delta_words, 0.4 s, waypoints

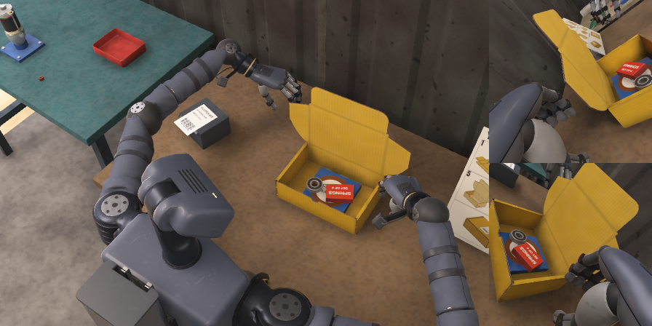R 244 1209 844, -6 96 26, -21 -27 94, 42, tips 15 18 124, 21 75 125, 4 75 125, -13 76 122, -28 77 109. L 2 1217 1212, 34 93 -16, -84 37 39, 53, tips 15 -12 125, 21 -79 125, 4 -80 125, -13 -79 121, -28 -81 109. Base. Camera 1370, -7 77 64, 100 9 0

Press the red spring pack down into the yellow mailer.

R left 63 down 21 away 80 tipaway 9 cw 10 tipleft 1 close 24t500513500i500488500m500487500r500488500l500489500 L right 0 tipaway 0 close 29t500484500i500514500m500518500r500514500l500516500 B500500500
